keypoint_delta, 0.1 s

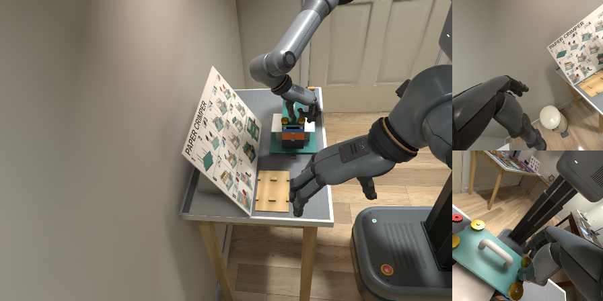R 151 666 810, 0 100 1, 99 0 -11, 30, tips 17 23 124, 26 70 125, 6 70 124, -13 40 67. L 120 450 337, 0 100 0, 100 0 -9, 96, tips 17 13 122, 29 -106 123, 6 -107 125, -18 -107 121. Base. Camera 1609, -9 69 72, 99 14 0

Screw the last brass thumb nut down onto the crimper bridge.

R500500499504500501495500502t500504500i500497500m500497500r500500500 L500501499499499500499499500 B500500500
